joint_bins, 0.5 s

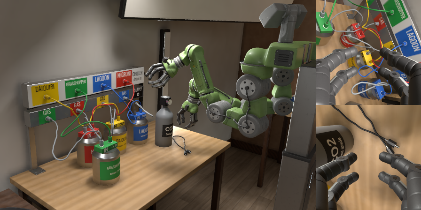R joints -30 -10 78 50 41 -133 -102, 514 18 178, 25 1 -97, -97 3 -25, 33, tips 18 -25 147, 18 25 147, -18 25 146, -18 -25 147. L joints -6 -8 90 70 103 128 -73, 575 277 467, 70 44 -57, 72 -37 59, 34, tips 18 25 147, 18 -25 147, -18 -25 147, -18 25 147. Torso joints 701. Base. Camera -325 1414 767, 57 -77 -28, -79 -61 4

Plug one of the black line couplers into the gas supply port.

133 158 88 101 155 124 44 67 128 128 128 128 128 128 128 128 128 128 128 128 128 128 128 128 128 128 128 67 128 128 128 128 128 128 128 128 128 128 128 128 128 128 128 128
